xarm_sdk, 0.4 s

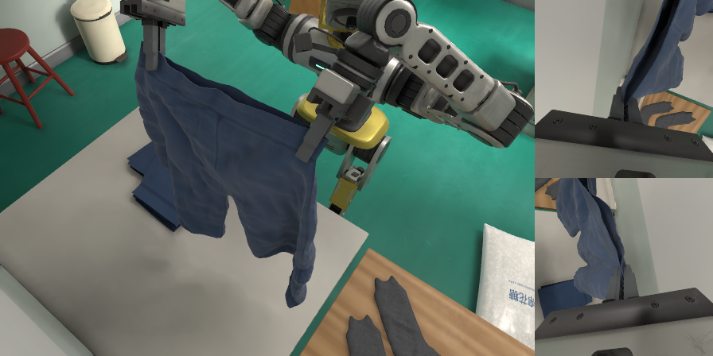R 503 -149 587, 59 39 -71, 77 1 64, 3. L 501 171 586, 64 -8 -76, -76 -1 -64, 3. Base. Camera 835 340 1052, -46 -33 -82, -60 80 2
right.set_servo_cartesian([503.0, -149.1, 587.4, 137.8, -17.4, 105.7])
right.set_gripper_position(25)
left.set_servo_cartesian([500.8, 171.2, 586.1, -139.8, -3.6, -92.4])
left.set_gripper_position(25)
base.move(0.0, 0.0, 0.0)

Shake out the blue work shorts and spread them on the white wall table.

right.set_servo_cartesian([502.7, -149.3, 587.8, 137.7, -17.4, 105.6])
right.set_gripper_position(0)
left.set_servo_cartesian([500.5, 171.2, 586.6, -139.7, -3.6, -92.5])
left.set_gripper_position(0)
